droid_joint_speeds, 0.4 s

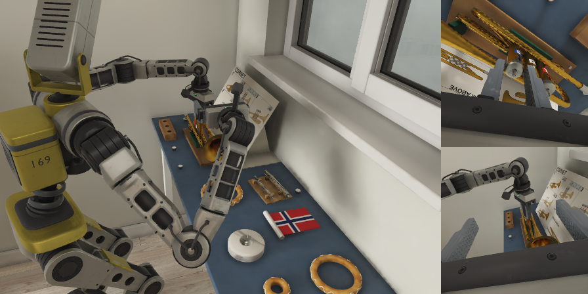R joints 19 47 18 123 -66 67 -29, 397 -206 348, 42 91 -7, 91 -42 2, 110. L joints 89 15 -83 62 -94 95 -134, 553 84 136, 0 0 -100, 1 100 0, 29. Torso joints 330. Base. Camera -200 -924 763, 56 65 -52, 77 -64 2

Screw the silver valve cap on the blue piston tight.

[0.00, 0.00, 0.00, 0.00, 0.00, 0.00, 0.00, 0.00, -0.02, 0.00, 0.03, 0.00, -0.02, 0.01, 2.07, 0.74, 0.000, 0.000, 0.000, 0.000]
